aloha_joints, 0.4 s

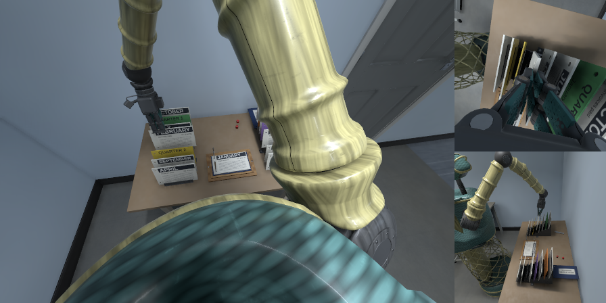R joints 140 -5 16 102 3 -49 -55, 681 -21 984, -22 9 -97, 91 -34 -24, 4. Torso joints 638. Base. Head -30 54. Camera 113 -37 1477, 51 -29 -81, -50 -87 0
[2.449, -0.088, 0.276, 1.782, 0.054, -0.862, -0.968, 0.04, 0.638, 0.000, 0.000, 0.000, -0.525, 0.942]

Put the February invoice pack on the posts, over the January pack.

[2.485, 0.034, 0.235, 1.771, 0.052, -1.082, -1.041, 0.00, 0.637, 0.000, 0.000, 0.000, -0.524, 0.942]
